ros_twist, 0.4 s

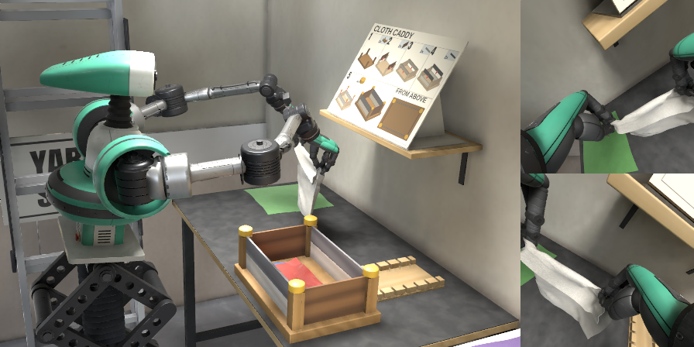R 658 13 1036, 2 12 -99, 100 -3 1, 0, tips 18 41 122, 24 47 125, 6 44 123, -10 43 56, -22 42 51. L 662 180 1072, 0 -6 -100, -100 0 0, 0, tips 14 -39 125, 24 -49 125, 7 -51 127, -10 -43 56, -22 -42 51. Base. Camera -215 -1569 1660, 37 87 -34, 92 -38 2

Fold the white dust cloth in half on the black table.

right_twist: {linear: {x: 0.000, y: 0.000, z: 0.000}, angular: {x: 0.00, y: 0.00, z: 0.00}}
right_gripper: {position: 0.000}
right_thumb: {thumb_x: 0.000, thumb_y: 0.000, thumb_z: 0.000}
right_index: {index_x: 0.000, index_y: 0.000, index_z: 0.000}
right_middle: {middle_x: 0.000, middle_y: 0.000, middle_z: 0.000}
right_ring: {ring_x: 0.000, ring_y: 0.000, ring_z: 0.000}
right_little: {little_x: 0.000, little_y: 0.000, little_z: 0.000}
left_twist: {linear: {x: 0.000, y: 0.000, z: 0.000}, angular: {x: 0.00, y: 0.00, z: 0.00}}
left_gripper: {position: 0.000}
left_thumb: {thumb_x: 0.000, thumb_y: 0.000, thumb_z: 0.000}
left_index: {index_x: 0.000, index_y: 0.000, index_z: 0.000}
left_middle: {middle_x: 0.000, middle_y: 0.000, middle_z: 0.000}
left_ring: {ring_x: 0.000, ring_y: 0.000, ring_z: 0.000}
left_little: {little_x: 0.000, little_y: 0.000, little_z: 0.000}
cmd_vel: {linear: {x: 0.000, y: 0.000}, angular: {z: 0.000}}
